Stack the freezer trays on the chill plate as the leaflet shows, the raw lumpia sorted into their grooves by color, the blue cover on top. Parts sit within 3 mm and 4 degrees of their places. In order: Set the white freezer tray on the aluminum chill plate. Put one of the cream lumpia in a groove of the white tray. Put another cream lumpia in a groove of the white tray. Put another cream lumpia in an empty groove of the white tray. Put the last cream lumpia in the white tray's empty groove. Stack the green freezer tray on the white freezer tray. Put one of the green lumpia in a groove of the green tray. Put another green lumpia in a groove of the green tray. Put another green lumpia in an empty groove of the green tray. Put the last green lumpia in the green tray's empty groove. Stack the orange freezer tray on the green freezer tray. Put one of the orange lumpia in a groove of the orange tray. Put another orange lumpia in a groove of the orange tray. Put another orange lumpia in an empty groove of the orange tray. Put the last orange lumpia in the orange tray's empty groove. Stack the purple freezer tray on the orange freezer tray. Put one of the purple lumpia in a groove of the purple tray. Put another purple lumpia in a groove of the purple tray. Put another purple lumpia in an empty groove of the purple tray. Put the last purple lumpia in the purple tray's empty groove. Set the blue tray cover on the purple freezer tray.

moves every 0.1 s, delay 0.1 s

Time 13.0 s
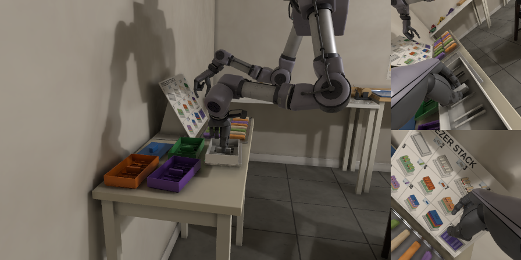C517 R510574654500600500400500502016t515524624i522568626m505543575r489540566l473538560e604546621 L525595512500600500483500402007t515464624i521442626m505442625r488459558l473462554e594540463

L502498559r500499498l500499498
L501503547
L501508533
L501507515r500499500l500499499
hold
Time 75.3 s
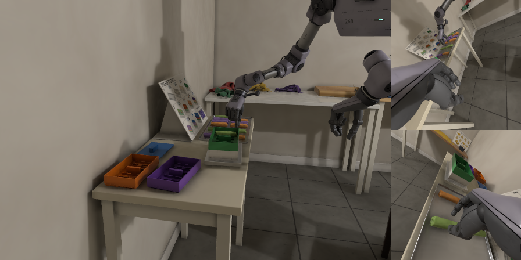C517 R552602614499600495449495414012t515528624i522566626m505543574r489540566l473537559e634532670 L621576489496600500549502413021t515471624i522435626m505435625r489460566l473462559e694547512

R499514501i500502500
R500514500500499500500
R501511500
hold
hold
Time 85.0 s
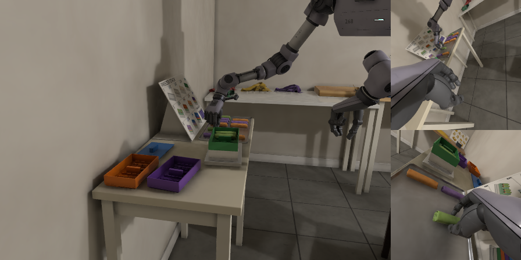C517 R527608620499600495450495414009t515530625i522564626m505543574r489540566l473538559e612532656 L621576489496600500549502413021t515471624i522435626m505435625r489460566l473462559e694547512

Rt500504499i500496499
Rt501508497i499492497m500500498r500500498l500500498
R500490500m500500497r500500497
R500472500t501510497i499491497m500500497l500500497
R499461489498500500500m500500497r500500497
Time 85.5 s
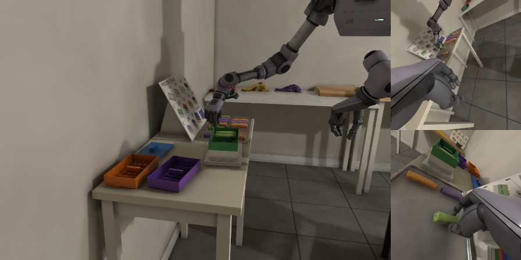C517 R527606620499600495450495414006t515532624i522562625m505543572r489540564l473538557e612532657 L621576489496600500549502413021t515471624i522435626m505435625r489460566l473462559e694547512

R499460469497499500500m500500497r500500497l500500498
R500469450496499500500t502509498m500500497l500500498
R501478438496499500500m500500497r500500497l500500498
R501486434496499500500
R500488432496499501500m500500497r500501498l500501498
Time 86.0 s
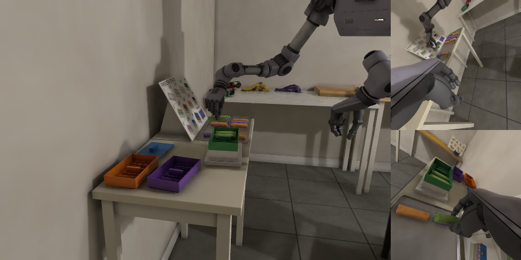C517 R527590599498599489451490413004t514533624i522562625m505543567r489540559l473538554e614534654 L621576489496600500549502413021t515471624i522435626m505435625r489460566l473462559e694547512

R500488433496500501500
R500488434497500501500
R500488433497499500500m500501499r500501499l500501499
R500487433497499500500
R500488435497499501500
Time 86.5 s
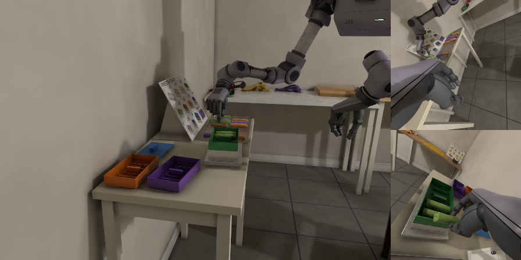C517 R526583564498599483452484414004t514533624i522562625m505544565r488542558l473539552e613541625 L621576489496600500549502413021t515471624i522435626m505435625r489460566l473462559e694547512

R501488434496499501500
R501490434496499501500
R500494433496500501500
R501505445497500501500
R501520467
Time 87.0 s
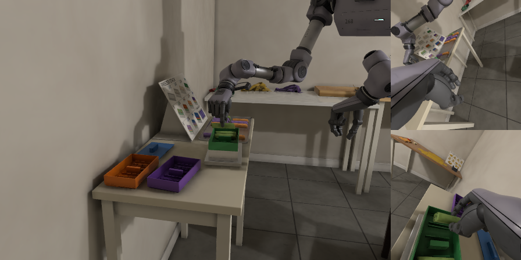C517 R526579529497597477453478414004t514533624i522562625m505544564r488542557l472539552e611536597 L621576489496600500549502413021t515471624i522435626m505435625r489460566l473462559e694547512

R501524487
R500516497
hold
R500501502500500500500
R500500501
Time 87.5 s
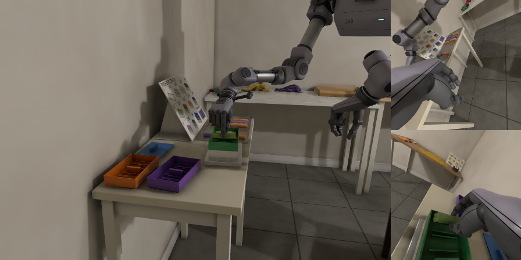C517 R526586523496597476453477414004t514533624i522562625m505544564r488542557l472539552e609533590 L621576489496600500549502413021t515471624i522435626m505435625r489460566l473462559e694547512

R499505500
R499513501
R499518501
R500518501
R500512500
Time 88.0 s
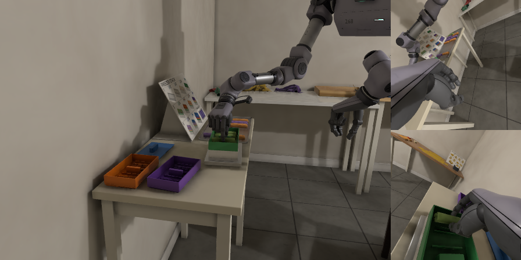C517 R526592524497597476454477414004t514533624i522562625m505544564r488542557l472539552e608533590 L621576489496600500549502413021t515471624i522435626m505435625r489460566l473462559e694547512

hold
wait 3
R500500500
R500500499
hold
hold
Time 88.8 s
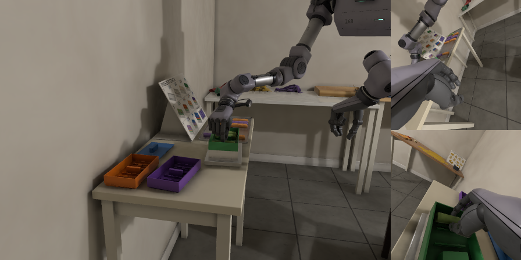C517 R526594524497597476454477414004t514533624i522562625m505544564r488542557l472539552e607532590 L621576489496600500549502413021t515471624i522435626m505435625r489460566l473462559e694547512

hold
Rt502506499i499494499
Rt501502500i500498500
Rt500499500i500501500
hold
Rt500499499i500501499
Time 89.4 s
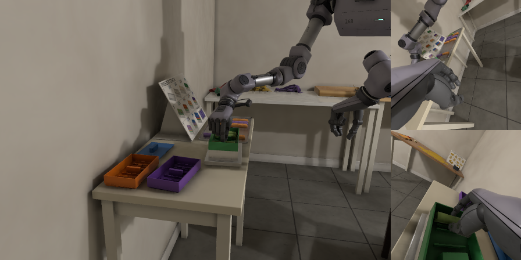C517 R526594523497597476454477414006t515532625i522563626m505544564r488542557l472539552e607532590 L621576489496600500549502413021t515471624i522435626m505435625r489460566l473462559e694547512

Rt500499500
Rt500497500i500503500
Rt500496500m500500502r500499501l500500501
R500497500t500496500i500501500r500499502l500499502
R500483502t500496500
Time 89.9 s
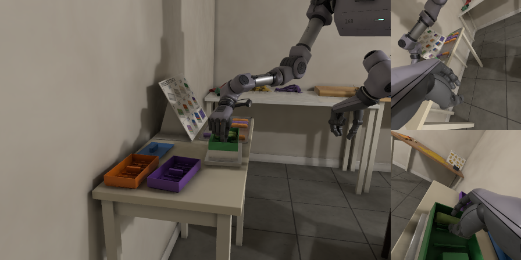C517 R526593523497597476454477414010t515530624i522565625m505544565r488542558l472539552e607532590 L621576489496600500549502413021t515471624i522435626m505435625r489460566l473462559e694547512

R501468508501500500500m500499502r500500502
R502470528502500500500t500499500m500499504r500499504l500499503
R504483550502500499500m500500506r500499505l500499504
R506497564503500499500t500501500m500500505r500499505l500500504
R506503566m500500504l500500503
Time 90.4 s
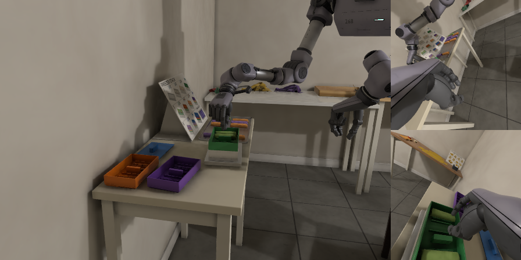C517 R527583538497598478453479414012t515527624i522565625m505543571r489540563l473537557e612537598 L621576489496600501549502413021t515471624i522435626m505435625r489460566l473462559e694547512

R506507568502500499500r500500502
R506508570502500499500
R505507566502500499500
R505507566502500499500
R506507568502500499500
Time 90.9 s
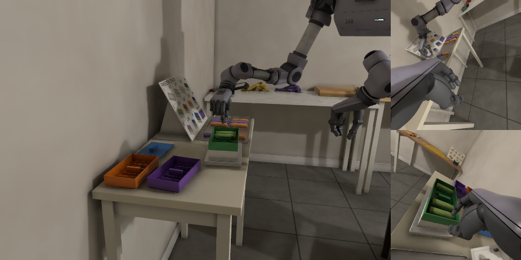C517 R531586572497598482453483413011t515528624i522565625m505543574r489540566l473538559e617542628 L621576489496600501549502413021t515471624i522435626m505435625r489460566l473462559e694547512

R506507567502501499500
R506507568503501500500
R505506566
R505507567502500499500
R505507568502500499500
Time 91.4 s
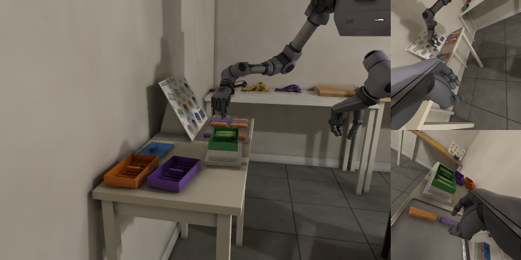C517 R534589607497599486452487413011t515528624i522565625m505543574r489540566l473538559e619532662 L621576489496600501549502413021t515471624i522435626m505435625r489460566l473462559e694547512

R506507568502501499500
R506507568502501500500
R505506566502500500500
R505506566503500499500
R506506567
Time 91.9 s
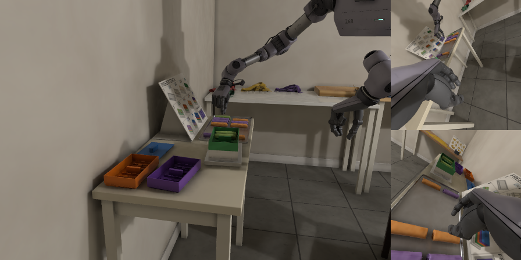C517 R538592642498600490452490413011t515528624i522565625m505543574r489540566l473538559e617510686 L621576489496600501549502413021t515471624i522435626m505435625r489460566l473462559e694547512

R507507566502501499500
R506507568502501499500
R505508562502500499500
R504516546502500500500
R503524528
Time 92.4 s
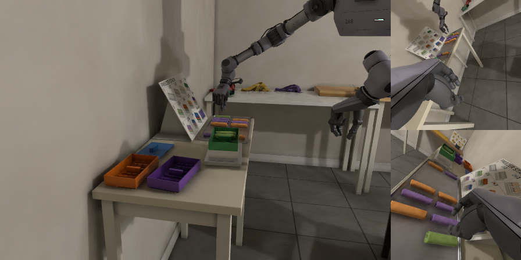C517 R541596676499600494450494413011t515528624i522565625m505543574r489540566l473538559e613499691 L621576489496600500549502413021t515471624i522435626m505435625r489460566l473462559e694547512

R502519510
hold
R500501501
hold
hold
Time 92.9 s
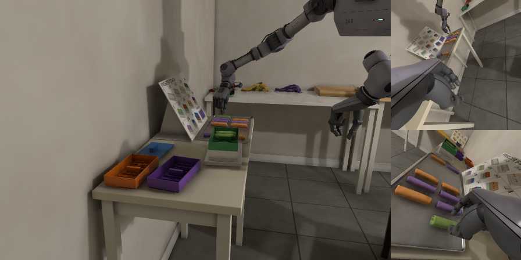C517 R541602681499600495450495413011t515528624i522565625m505543574r489540566l473538559e612506686 L621576489496600500549502413021t515471624i522435626m505435625r489460566l473462559e694547512

hold
R499506500t500497500i500503500
R499513500
R500516499
R500513500
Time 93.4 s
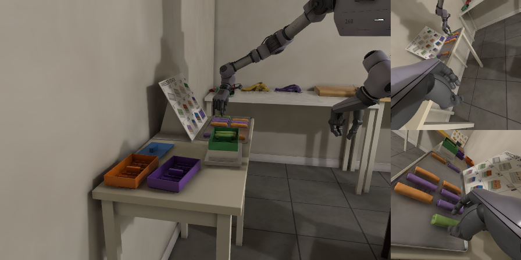C517 R541606681499600495450495413015t515525624i522567625m505543574r489540566l473538559e611509684 L621576489496600500549502413021t515471624i522435626m505435625r489460566l473462559e694547512

R500507500
hold
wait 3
Rt500502500
Rt501505500i500497500
hold
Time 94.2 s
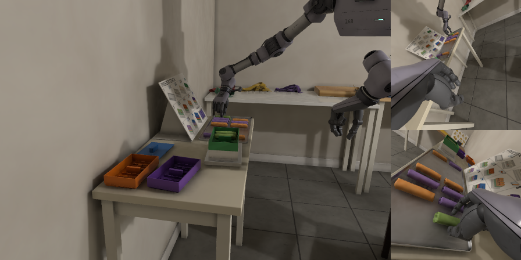C517 R541608681499600495450495413015t515525624i522568625m505543574r489540566l473538559e609512680 L621576489496600500549502413021t515471624i522435626m505435625r489460566l473462559e694547512

Rt500505500i499497500
Rt500504500i500497500
Ri500497500
Rt500501500i500496500
Rt500502499i500498499
Rt501507498i500494498m500500497r500500497l500500498
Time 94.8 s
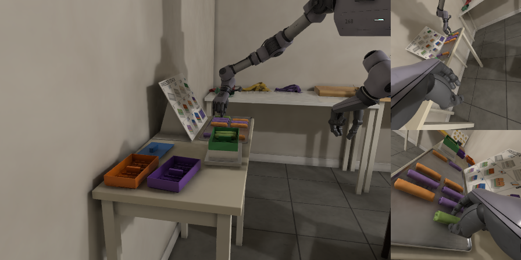C517 R541608681499600495450495413008t515531624i522564626m505543574r489540566l473538559e609512680 L621576489496600500549502413021t515471624i522435626m505435625r489460566l473462559e694547512

Ri500495498
R500497500m500500497r500500497l500500497
R499480501i500495499m500500497r500500497
R498463497501500500500m500500497l500500498
R497460477502500499500t500505499m500500497r500500497l500500498
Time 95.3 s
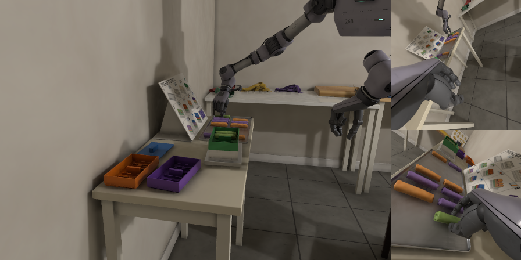C517 R541605681498600495450495413005t515532624i522563625m505543570r489540562l473538556e611509683 L621575489496600500549502413021t515471624i522435626m505435625r489460566l473462559e694547512

R497469451502500499500m500500497r500501497l500500498
R497481433501499499500
R497489428t501506499i500494499m500501498l500501498
R495493427501499500500m500501498r500501499
R494494428
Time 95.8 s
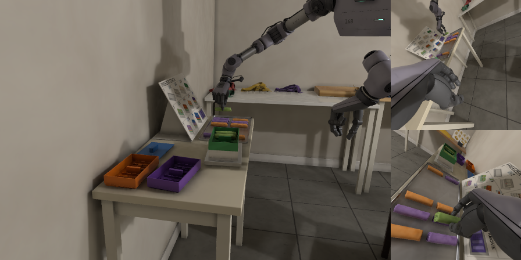C517 R539591657500600499451499413005t514533624i522562625m505544566r488541558l473538554e615498692 L621576489496600500549502413021t515471624i522435626m505435625r489460566l473462559e694547512

R493493428501500500500t501507498i499493498r500501499l500501499
R494493430502500500500
R494494431
R494494430502500501500
R494494429502500500500
